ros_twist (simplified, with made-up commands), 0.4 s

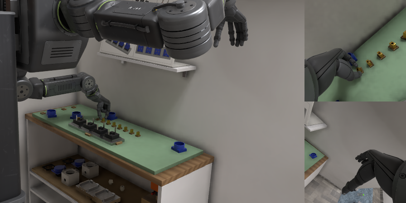R 400 -405 455, 0 0 -100, 100 0 0, 81, tips 13 -10 103, 18 89 104, 3 90 105, -11 90 102, -24 88 86. L 516 259 40, 0 0 -100, -100 -3 0, 7, tips 13 -25 105, 13 -54 105, 6 -37 62, -8 -34 55, -18 -33 50. Base. Camera -501 -945 550, 72 64 -26, 68 -73 6

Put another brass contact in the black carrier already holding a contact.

right_twist: {linear: {x: 0.000, y: 0.000, z: 0.000}, angular: {x: 0.00, y: 0.00, z: 0.00}}
right_gripper: {position: 0.081}
right_thumb: {thumb_x: 0.000, thumb_y: 0.000, thumb_z: 0.000}
right_index: {index_x: 0.000, index_y: 0.000, index_z: 0.000}
right_middle: {middle_x: 0.000, middle_y: 0.000, middle_z: 0.000}
right_ring: {ring_x: 0.000, ring_y: 0.000, ring_z: 0.000}
right_little: {little_x: 0.000, little_y: 0.000, little_z: 0.000}
left_twist: {linear: {x: -0.001, y: 0.000, z: -0.003}, angular: {x: 0.00, y: 0.00, z: 0.00}}
left_gripper: {position: 0.001}
left_thumb: {thumb_x: 0.000, thumb_y: -0.001, thumb_z: 0.000}
left_index: {index_x: 0.000, index_y: 0.001, index_z: 0.000}
left_middle: {middle_x: -0.002, middle_y: 0.000, middle_z: 0.001}
left_ring: {ring_x: 0.000, ring_y: 0.003, ring_z: 0.001}
left_little: {little_x: 0.000, little_y: 0.000, little_z: -0.003}
cmd_vel: {linear: {x: 0.000, y: 0.000}, angular: {z: 0.000}}
